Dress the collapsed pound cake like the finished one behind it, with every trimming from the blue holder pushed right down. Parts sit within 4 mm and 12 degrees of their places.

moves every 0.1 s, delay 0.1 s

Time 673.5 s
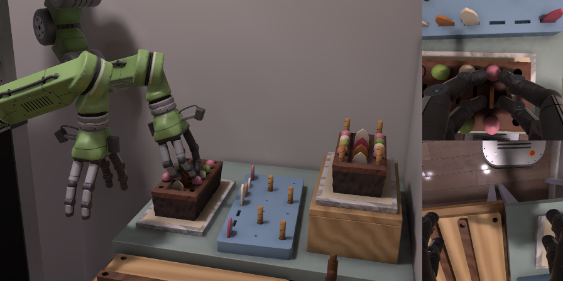C519 R443619508500600500536500593126t518426647i518574647m482574647r482426647e369574522 L487620545533594490471500404012t518514647i518486647m482486647r482515647e417573610

L499489500
L500483499500501500500
L504485492500508501500
L509493485500516501500
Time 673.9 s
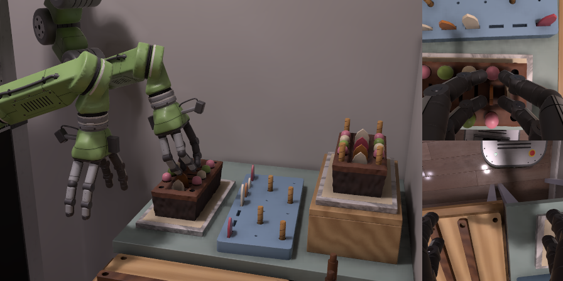C519 R443619508500600500536500593126t518426647i518574647m482574647r482426647e369574522 L487616545533594490470500405012t518514647i518486647m482486647r482515647e417572609

L514499478501524501500
L517502474501529501500
L518505470501532502500
L518506469501534502500
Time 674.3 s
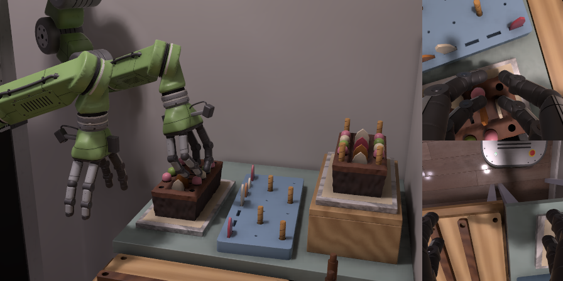C519 R443619508500600500536500593126t518426647i518574647m482574647r482426647e369574522 L493616535525595481439500421012t518514647i518486647m482486647r482515647e423572603

L519507468501535501500
L519508468501535500500
L518509469501536500500
L517508470501535501500
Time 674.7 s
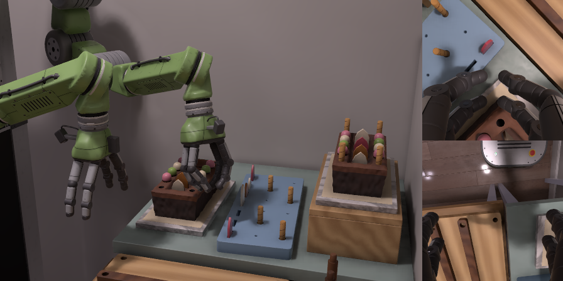C519 R443619508500600500536500593126t518426647i518574647m482574647r482426647e369574522 L500619521512596474408500460012t518514647i518486647m482486647r482515647e436571592

L516508472501534500500
L515507473501532500500
L513507477501528500500
L510505482501523499500
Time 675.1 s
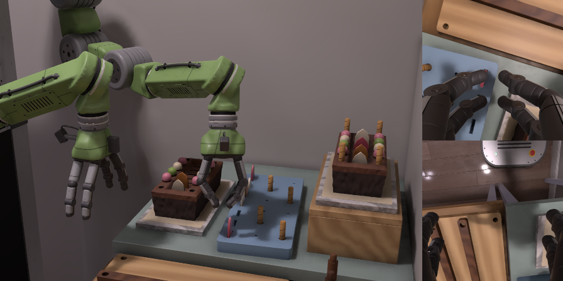C519 R443619507500600500536500593126t518426647i518574647m482574647r482426647e369574522 L507623510498596474400499506012t518514647i518486647m482486647r482515647e450566580

L505503490500514499500
L501500497
hold
hold
